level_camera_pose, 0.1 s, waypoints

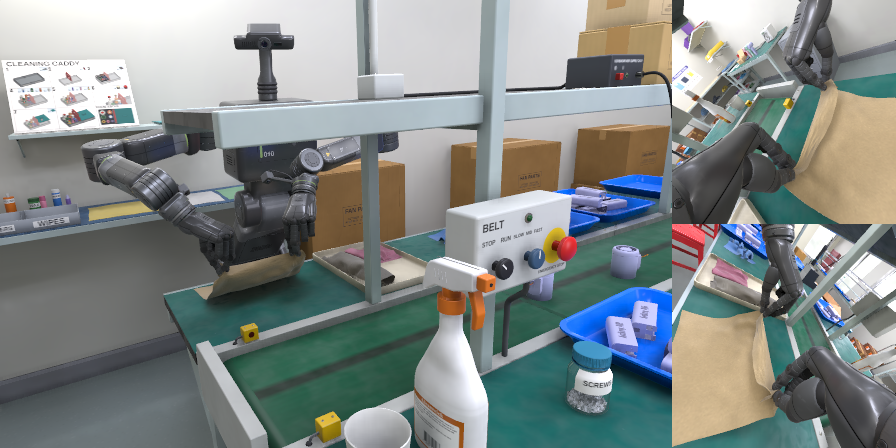R -270 361 968, 7 100 0, 100 -7 -3, 0, tips 16 39 123, 24 51 126, 5 41 122, -10 43 56, -22 42 51. L -115 359 1062, -1 100 -6, 15 7 99, 0, tips 15 -37 126, 23 -48 125, 7 -50 126, -10 -43 56, -22 -42 51. Base. Camera 461, -1 27 96, 100 5 0
R433590492507600500600493497000t500500500i500500500m500500500r500500500l500500500 L471590516499600494515507599000t500500500i500500500m500500500r500500500l500500500 B500500500

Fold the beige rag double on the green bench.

R434591489507600500600493497000t500513496i497490496m501498498 L473591513499600494514506599000t502478491i498508496m498510494 B500501500
